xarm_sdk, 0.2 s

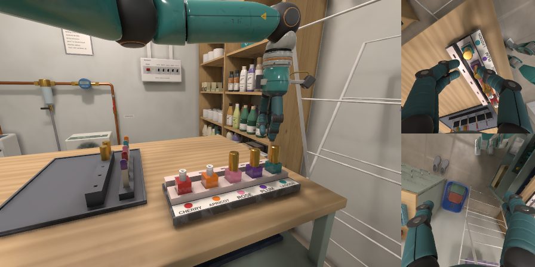R 329 -271 377, 0 0 -100, 0 100 0, 126, tips 0 -75 146, 12 74 147, -12 74 147. L 578 235 140, 1 0 -100, -81 -59 -1, 31, tips 0 25 145, 12 -23 147, -12 -23 146. Base. Head 45 14. Camera 174 66 239, 68 69 -25, 71 -70 0
right.set_servo_cartesian([329.2, -270.6, 376.8, 180.0, -0.1, -179.9])
right.set_gripper_position(850)
right.move_thumb(0.0, -74.9, 145.6)
right.move_index(11.5, 73.7, 146.7)
right.move_middle(-11.5, 73.7, 146.7)
left.set_servo_cartesian([578.1, 235.1, 140.3, -179.6, 0.0, -53.8])
left.set_gripper_position(207)
left.move_thumb(0.0, 24.7, 145.3)
left.move_index(11.5, -23.2, 146.8)
left.move_middle(-11.5, -23.1, 146.4)
base.move(0.0, 0.0, 0.0)
head.move(45.4, 14.3)

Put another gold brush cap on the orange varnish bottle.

right.set_servo_cartesian([329.0, -269.9, 377.0, 180.0, -0.1, -179.9])
right.move_index(11.5, 73.6, 146.8)
right.move_middle(-11.5, 73.6, 146.8)
left.set_servo_cartesian([551.0, 271.7, 152.3, -180.1, 0.0, -39.8])
left.set_gripper_position(205)
left.move_thumb(0.0, 24.9, 145.2)
left.move_index(11.5, -23.4, 146.7)
left.move_middle(-11.5, -22.4, 146.5)
base.move(-0.1, 0.2, 0.0)
head.move(45.2, 14.3)
